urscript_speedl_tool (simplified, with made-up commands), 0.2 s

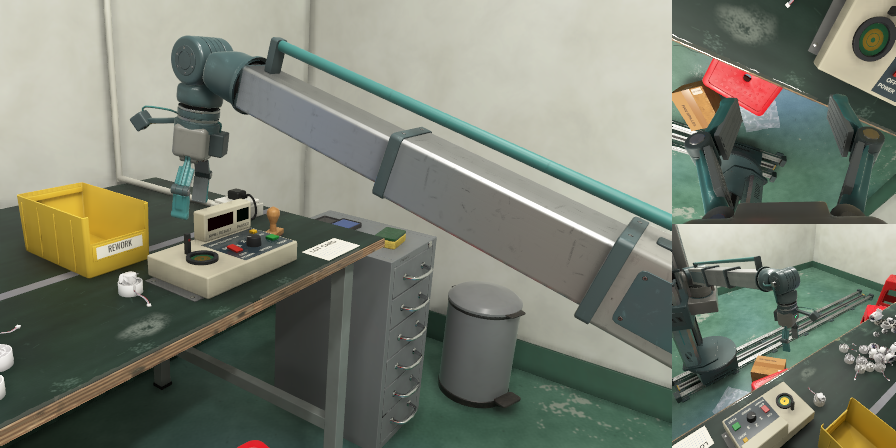R -222 274 895, -13 99 5, 13 -3 99, 74. Base. Camera 473, 1 31 95, 100 -5 0

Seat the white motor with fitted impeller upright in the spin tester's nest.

speedl(in_tool([0.130, 0.051, 0.145, -0.06, 0.11, 0.64]), a=5)
rq_move(77)
set_base([0.000, 0.000, 0.00])
